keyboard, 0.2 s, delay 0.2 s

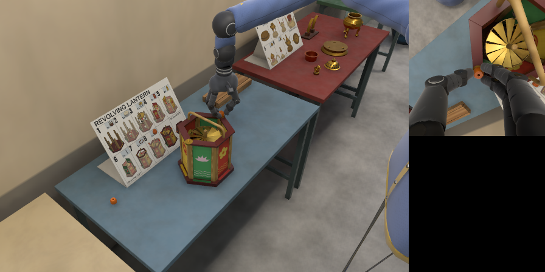R 70 834 1124, 0 100 0, -97 0 -24, 13, tips 0 -18 176, 15 17 177, -15 20 178. Base. Camera 1078, 0 65 76, 100 0 0

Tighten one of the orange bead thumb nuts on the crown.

> a1 s1 e20 x13
